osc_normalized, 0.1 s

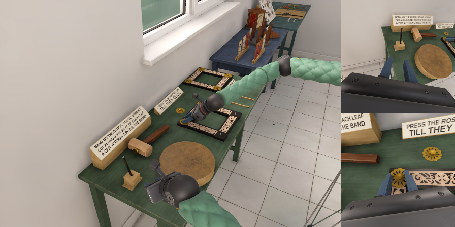R 910 -66 816, 72 15 -67, 20 -98 0, 34. L 728 528 994, 71 -34 -61, -43 -90 0, 30. Base. Camera 376 1005 1688, 42 -71 -57, -86 -50 -1

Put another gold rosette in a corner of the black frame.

[0.000, 0.001, 0.005, 0.000, 0.000, 0.000, 0.35, 0.000, 0.000, 0.000, 0.000, 0.000, 0.000, 0.46, 0.000, 0.000, 0.000]
